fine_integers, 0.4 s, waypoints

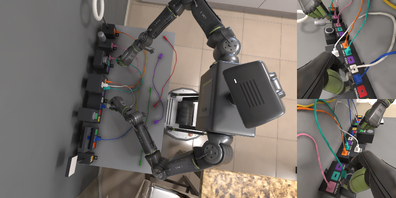R 569 -214 95, 78 -7 -63, 9 100 0, 6, tips 15 33 124, 15 62 125, 6 45 63, -10 43 56, -22 42 51. L 575 70 88, 76 24 -61, -29 96 2, 7, tips 15 -31 124, 15 -62 125, 7 -45 64, -10 -42 57, -22 -41 51. Base. Camera 340 145 1131, 2 -14 -99, -99 -15 1
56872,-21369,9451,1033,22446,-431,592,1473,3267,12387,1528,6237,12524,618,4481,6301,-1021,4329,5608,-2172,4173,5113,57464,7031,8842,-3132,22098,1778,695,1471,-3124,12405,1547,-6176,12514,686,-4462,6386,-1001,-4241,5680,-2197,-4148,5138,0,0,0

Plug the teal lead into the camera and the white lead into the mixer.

59963,-19961,5583,-632,22534,441,27,1570,3916,12187,1627,5592,12326,609,4512,6333,-1069,4280,5649,-2127,4174,5113,58985,4373,7225,-492,22359,386,0,1615,-4633,11969,1789,-4695,12024,681,-4466,6431,-1000,-4271,5766,-2168,-4148,5117,-15,-66,-2
